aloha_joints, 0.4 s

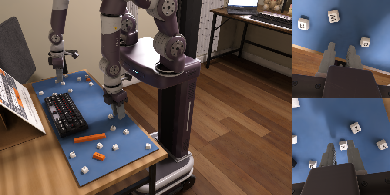R joints 15 26 27 107 -1 13 5, 411 -284 810, 10 -3 -99, -32 -95 0, 25. L joints -4 16 34 123 5 12 9, 294 168 808, -9 -1 -100, 18 -98 0, 25. Torso joints 643. Base. Camera 623 906 1399, -45 -71 -54, -84 54 -1
[-0.069, 0.271, 0.602, 2.147, 0.096, 0.213, 0.158, 0.27, 0.263, 0.452, 0.479, 1.874, -0.014, 0.234, 0.079, 0.27, 0.643, 0.000, 0.000, 0.000]

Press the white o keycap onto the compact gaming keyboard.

[-0.239, 0.305, 0.574, 2.096, 0.187, 0.249, 0.273, 0.27, 0.263, 0.451, 0.479, 1.875, -0.011, 0.234, 0.077, 0.27, 0.643, 0.000, 0.000, 0.000]
